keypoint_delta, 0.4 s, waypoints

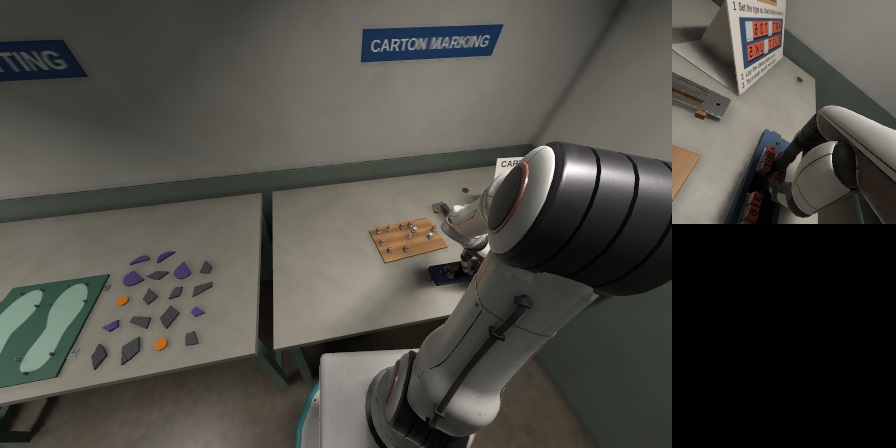R 459 681 426, 5 100 1, 100 -5 8, 6, tips 21 47 176, 22 87 178, 9 62 100, -14 57 88, -30 56 79. Base. Camera 729, 0 74 67, 100 0 0

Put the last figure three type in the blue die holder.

R499484502495500500504500501t500495501i499505500m499500506r500500505l500499505
